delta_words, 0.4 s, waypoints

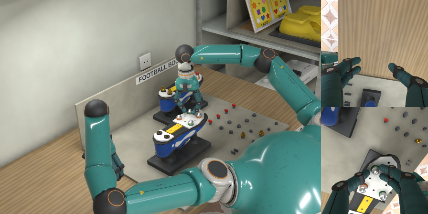R 65 906 1529, 5 100 -1, 97 -5 -23, 21, tips 0 -19 146, 12 18 147, -12 19 147. L -219 900 1138, 1 100 1, -82 0 58, 62, tips 0 40 145, 12 -39 146, -12 -39 147. Base. Camera 1076, -3 50 86, 100 5 0

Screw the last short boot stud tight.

R away 2 tipaway 0 close 10t500504500i500494500m500495500 L right 0 open 1t500500500i500500500m500500500 B500500500
